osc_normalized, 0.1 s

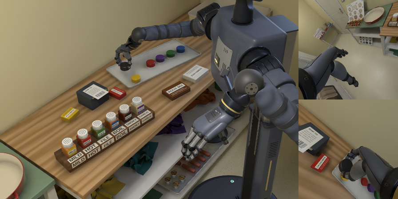R 403 -546 148, 0 -1 -100, 59 -81 0, 43, tips 15 16 124, 24 74 125, 5 74 126, -10 42 56, -22 42 51. L 373 440 463, 0 0 -100, -100 0 0, 96, tips 15 12 123, 21 -106 124, 4 -106 125, -13 -107 122, -28 -104 102. Base. Camera 692 1162 1238, -18 -77 -61, -96 28 -6

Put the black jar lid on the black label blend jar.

[0.023, 0.078, 0.000, 0.002, -0.005, 0.233, 0.41, 0.000, 0.000, 0.000, 0.000, 0.000, 0.000, 0.000, 0.000, 0.000, 0.000, 0.000, 0.000, 0.000, 0.000, 0.000, 0.000, 0.000, 0.000, 0.000, 0.000, 0.000, -1.00, 0.000, 0.000, 0.000, 0.000, 0.000, 0.000, 0.000, 0.000, 0.000, 0.000, 0.000, 0.000, 0.000, 0.000, 0.000, 0.000, 0.000, 0.000]
